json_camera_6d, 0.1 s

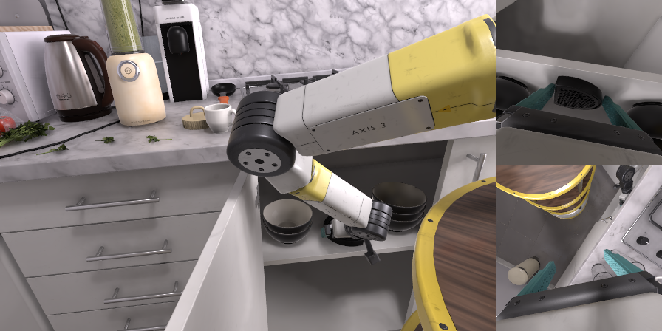R 689 -274 448, 7 90 42, -75 -23 62, 110. L 292 205 875, 8 33 94, -100 5 7, 110. Camera 1117, -7 -90 -43
{"right": {"position": [0.689, -0.274, 0.448], "rotation": [-0.655, 0.365, -0.662, -0.752, -0.229, 0.618], "gripper": 0.110}, "left": {"position": [0.292, 0.205, 0.875], "rotation": [0.023, 0.944, -0.330, -0.996, 0.049, 0.070], "gripper": 0.110}}

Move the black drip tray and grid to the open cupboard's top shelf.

{"right": {"position": [0.689, -0.274, 0.448], "rotation": [-0.655, 0.366, -0.661, -0.752, -0.229, 0.618], "gripper": 0.110}, "left": {"position": [0.292, 0.207, 0.873], "rotation": [0.021, 0.941, -0.337, -0.996, 0.048, 0.071], "gripper": 0.110}}
